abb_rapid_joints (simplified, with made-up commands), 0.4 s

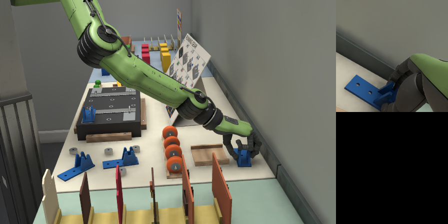R joints -13 46 58 -11 65, 360 -623 29, 19 -15 -97, 75 -62 24, 30, tips 15 24 124, 24 69 125, 6 69 125, -10 40 62. Torso joints 836. Base. Camera -369 -1236 566, 55 73 -39, 79 -61 -3
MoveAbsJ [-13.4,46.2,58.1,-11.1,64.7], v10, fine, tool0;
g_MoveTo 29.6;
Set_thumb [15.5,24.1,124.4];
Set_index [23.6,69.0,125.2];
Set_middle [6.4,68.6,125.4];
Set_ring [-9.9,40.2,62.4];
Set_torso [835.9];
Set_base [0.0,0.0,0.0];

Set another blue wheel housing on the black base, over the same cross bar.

MoveAbsJ [-14.0,46.8,59.0,-11.6,65.4], v10, fine, tool0;
g_MoveTo 14.8;
Set_thumb [16.3,33.8,122.5];
Set_index [22.7,64.2,124.4];
Set_middle [6.3,62.8,124.2];
Set_ring [-9.9,41.3,56.8];
Set_base [-0.3,0.0,0.0];
